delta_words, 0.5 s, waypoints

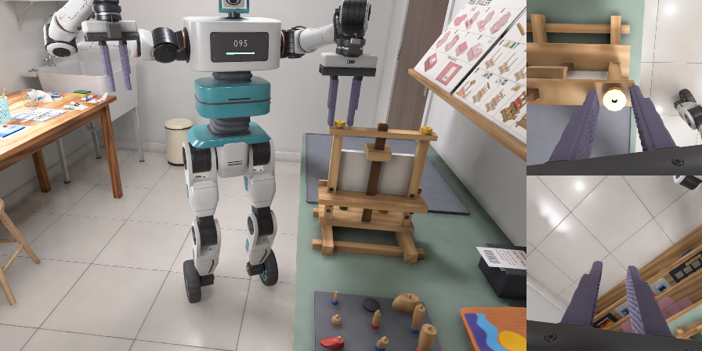R -387 234 1018, 7 99 -12, 83 0 56, 30. L 209 284 920, 0 100 0, -100 0 -5, 39. Base. Camera 1379, 1 44 90, 100 -3 0

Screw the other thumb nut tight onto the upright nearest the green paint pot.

R right 0 L up 1 ccw 68 B500500500
